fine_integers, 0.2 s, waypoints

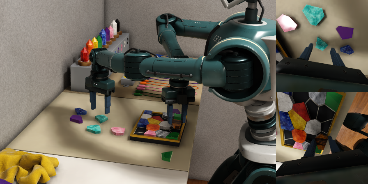R 245 -26 63, 0 0 -100, -84 -54 0, 41. L 551 -63 50, -1 0 -100, 94 -35 -1, 59. Base. Camera 17 1420 715, 24 -91 -35, -96 -26 3
24524,-2634,6321,-27517,15130,94,4110,55103,-6280,5034,-25771,-17925,169,5873,0,0,0

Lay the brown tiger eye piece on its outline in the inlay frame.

24507,-2657,6300,-27496,15157,104,3528,55119,-6382,4944,-25834,-17891,112,5873,3,0,0
